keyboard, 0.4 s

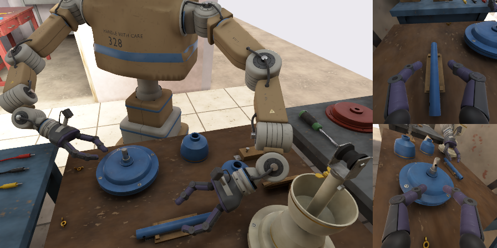R -263 457 453, 90 33 -28, -18 -31 -93, 33, tips 0 -25 146, 0 24 147. L -3 482 273, -86 47 -22, -25 -1 97, 53, tips 0 35 146, 0 -35 146. Base. Camera 1263, 0 61 80, 100 -1 0

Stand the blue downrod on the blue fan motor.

L> a7 f29 s4 k1 x12 thumb 0 -7 0 index 0 7 0
